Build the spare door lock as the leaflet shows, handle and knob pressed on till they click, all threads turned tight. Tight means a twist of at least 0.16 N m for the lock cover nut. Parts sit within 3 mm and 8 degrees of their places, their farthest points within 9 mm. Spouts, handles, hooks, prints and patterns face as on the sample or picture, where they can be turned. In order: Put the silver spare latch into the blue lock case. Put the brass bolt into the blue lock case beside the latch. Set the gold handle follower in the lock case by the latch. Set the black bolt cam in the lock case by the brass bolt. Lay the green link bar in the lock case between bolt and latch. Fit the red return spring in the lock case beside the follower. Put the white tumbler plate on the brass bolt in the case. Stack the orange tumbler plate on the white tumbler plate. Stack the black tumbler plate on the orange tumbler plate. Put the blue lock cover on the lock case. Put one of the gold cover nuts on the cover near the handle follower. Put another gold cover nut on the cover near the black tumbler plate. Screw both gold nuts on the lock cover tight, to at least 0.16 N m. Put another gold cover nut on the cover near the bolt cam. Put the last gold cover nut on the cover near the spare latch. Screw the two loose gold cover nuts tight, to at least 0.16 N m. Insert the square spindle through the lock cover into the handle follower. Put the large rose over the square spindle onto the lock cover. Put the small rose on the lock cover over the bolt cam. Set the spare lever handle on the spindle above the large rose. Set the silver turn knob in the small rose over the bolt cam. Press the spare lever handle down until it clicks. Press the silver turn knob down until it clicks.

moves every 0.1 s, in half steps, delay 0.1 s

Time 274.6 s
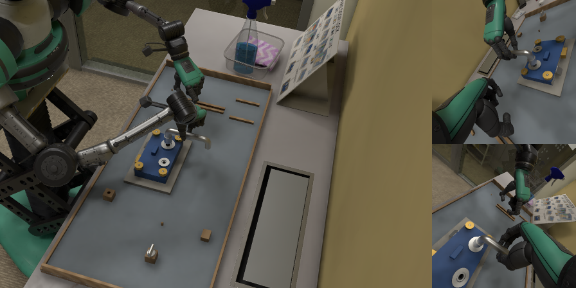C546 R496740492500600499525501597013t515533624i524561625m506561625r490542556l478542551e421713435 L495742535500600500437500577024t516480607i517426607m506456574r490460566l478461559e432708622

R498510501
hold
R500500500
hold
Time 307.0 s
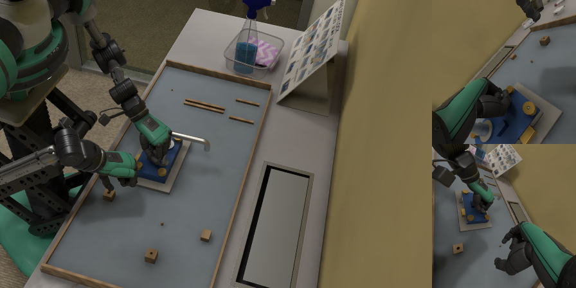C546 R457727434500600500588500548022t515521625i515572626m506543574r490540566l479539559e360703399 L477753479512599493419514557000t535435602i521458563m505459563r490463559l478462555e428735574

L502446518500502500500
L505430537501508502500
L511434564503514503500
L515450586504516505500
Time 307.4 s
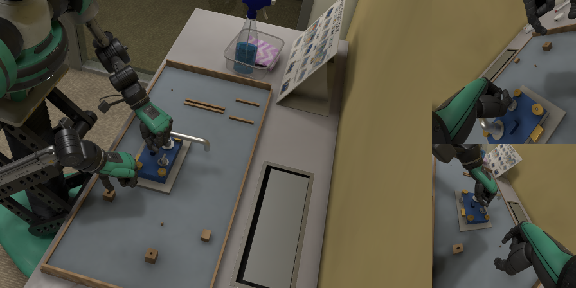C546 R457727434500600500588500548022t515521625i515572626m506543574r490540566l479539559e360703399 L478742482512599492420514559000t535435602i521458563m505459564r490463559l478462555e432733576

L518466600504518505500
L517478605505520507500
L517484605507522506500
L517486605507522506500
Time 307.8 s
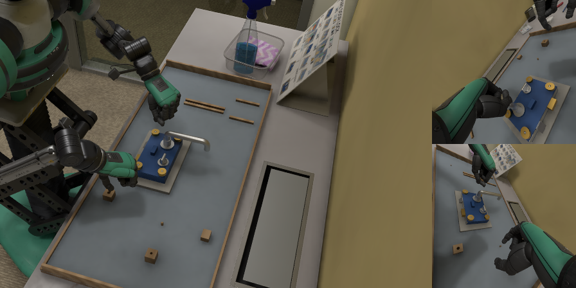C546 R458727434500600500588500548022t515521625i515572626m506543574r490540566l479539559e360703399 L481734499508599493427511568000t535435602i521458563m505459564r490463559l478462555e434729592

L516484603504522505500
L516484603504520505500
L516484601506520504500
L515486594506520504500
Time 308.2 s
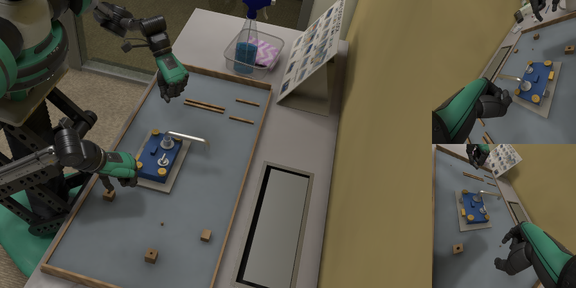C546 R458727434500600500588500548022t515521625i515572626m506543574r490540566l479539559e360703399 L484730524504600496440505580000t535435602i521458563m505459564r490463559l478462555e430720611

L512488579506516504500
L510492562504512505500
L507494542503508503500
L503496526503506501500
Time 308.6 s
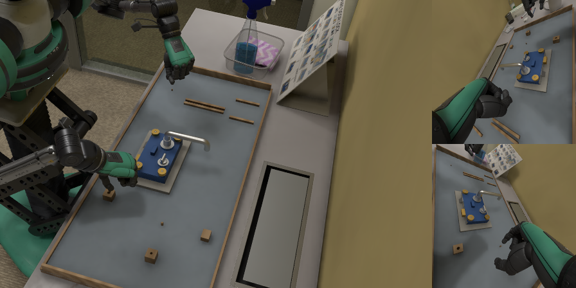C546 R457727434500600500588500548022t515521625i515572626m506543574r490540566l479539559e360703399 L487728541501600499450501586000t535435602i521458563m505459564r490463559l478462555e425712622

L502498512
L501500504
hold
hold
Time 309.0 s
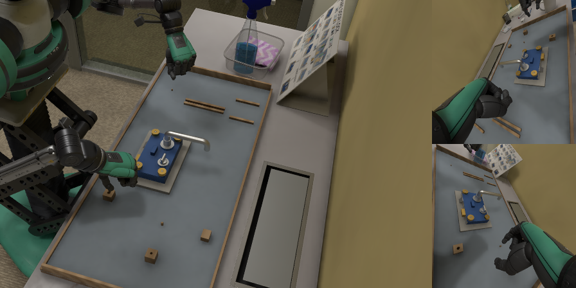C546 R457727434500600500588500548022t515521625i515572626m506543574r490540566l479539559e360703399 L488727545501600500452500588000t535435602i521458563m505459564r490463559l478462555e425711623

Lt500501501i500503504
Lt499514512i499508524m500502512r500502504l501501501
Lt494539523i501488552m500491540r500503524l502505514
Lt484561520i502449557m499459556r497474557l500495540
Lt482559508i503436536m499436544r497440557l495460551
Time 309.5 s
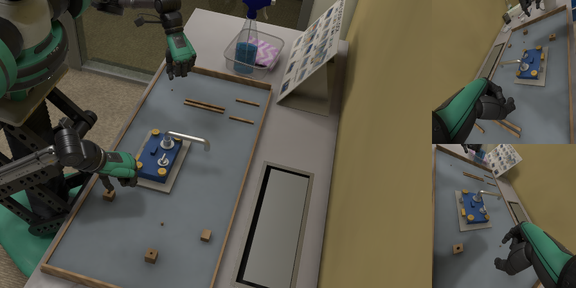C546 R457727434500600500588500548022t515521625i515572626m506543574r490540566l479539559e360703399 L488727545500600500452500588000t532461621i520459605m505458593r491467576l479467564e425711623

Lt487539498i500451507m499446519r498431532l493428529
Lt493519496m500472503r500455505l495445507
Li499490498m500490500r500481497l497475495
Lm500496500r500494499l500493497
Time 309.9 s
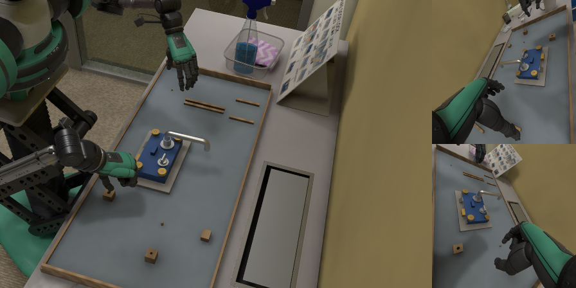C546 R457727434500600500588500548022t515521625i515572626m506543574r490540566l479539559e360703399 L488727545500600500452500588096t515511623i522398625m504396626r488397622l473402605e425711623

Lt500501500l500497499
Ll500497499
Ll499497499
hold
hold
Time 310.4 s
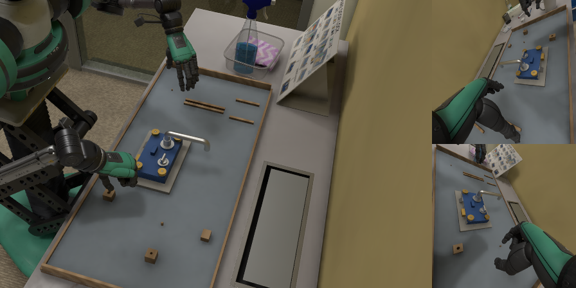C546 R457727434500600500588500548022t515521625i515572626m506543574r490540566l479539559e360703399 L488727545500600500452500588096t515513623i521395625m504394626r488393622l472396603e425711623

hold
hold
hold
hold
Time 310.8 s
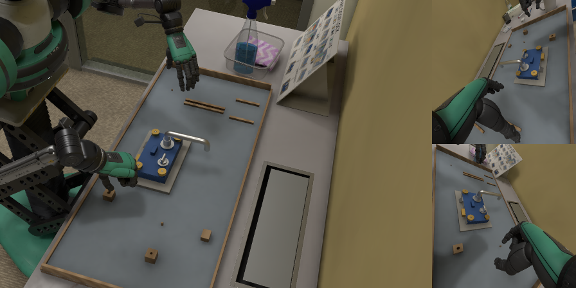C546 R457727434500600500588500548022t515521625i515572626m506543574r490540566l479539559e360703399 L488727545500600500452500588096t515513623i521395625m504394626r488393622l471395602e425711623

hold
hold
hold
hold
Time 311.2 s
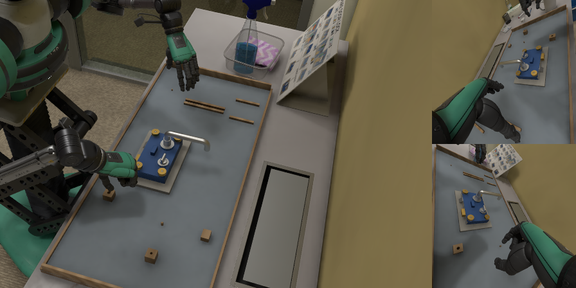C546 R457727434500600500588500548022t515521625i515572626m506543574r490540566l479539559e360703399 L488727545500600500452500588096t515513623i521395625m504394626r488393622l471395602e425711623

done
